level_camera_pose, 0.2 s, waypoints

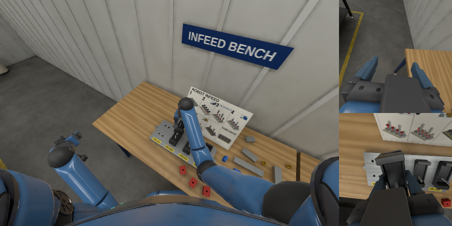R 74 686 433, -3 99 13, 94 7 -34, 56. L -517 586 273, -56 60 57, 68 -5 73, 94. Base. Camera 851, 0 80 61, 100 0 0
R518671358497599513594507466056 L371647318444560557568495573094 B500500500

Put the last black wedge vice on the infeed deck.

R507676361499600503590502457046 L371646318444560557568495573094
